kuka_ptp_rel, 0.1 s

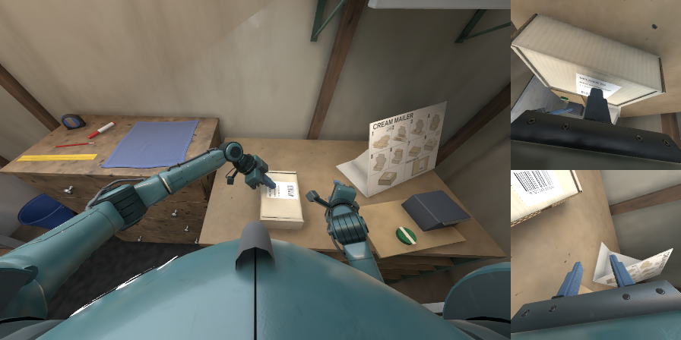R joints -17 9 -10 128 153 59 -53, 429 -264 132, 81 -28 -51, 48 -16 86, 50. L joints 51 16 -67 73 85 -60 -49, 482 -62 93, -6 -66 -74, 100 -1 -7, 0. Torso joints 480. Base. Head 0 49. Camera 107 0 605, 66 0 -75, 0 -100 0

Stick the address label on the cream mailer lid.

R: PTP_REL {A1 0.28, A2 -0.51, A3 1.10, A4 0.27, A5 -0.74, A6 0.71, A7 0.45}
L: PTP_REL {A1 -0.40, A2 -0.21, A3 -0.12, A4 -0.33, A5 -0.39, A6 0.71, A7 -0.39}
L: GRIP(24.0)
